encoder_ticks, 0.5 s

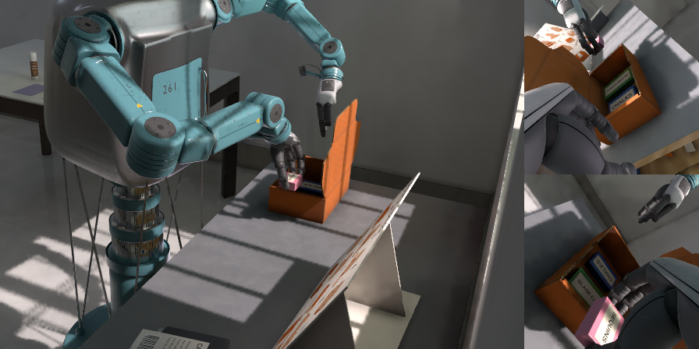R joints 72 26 -82 108 64 -54 -19, 428 30 113, 25 2 -97, -8 100 0, 44, tips 15 16 124, 21 75 125, 4 75 125. L joints 35 94 -54 112 130 -40 -81, 366 366 112, 11 -6 -99, -34 94 -9, 18, tips 15 -24 124, 15 -69 125, 6 -44 74. Torso joints 300. Base. Camera 991 -1230 763, -41 81 -42, 88 47 5
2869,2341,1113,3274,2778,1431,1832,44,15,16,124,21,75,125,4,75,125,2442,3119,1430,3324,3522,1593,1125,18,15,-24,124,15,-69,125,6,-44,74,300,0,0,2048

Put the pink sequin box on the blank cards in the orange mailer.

2871,2138,1087,3095,2735,1441,1861,30,16,36,120,21,61,122,4,67,123,2442,3120,1430,3325,3523,1594,1124,17,15,-25,125,15,-69,126,6,-43,73,299,0,0,2048
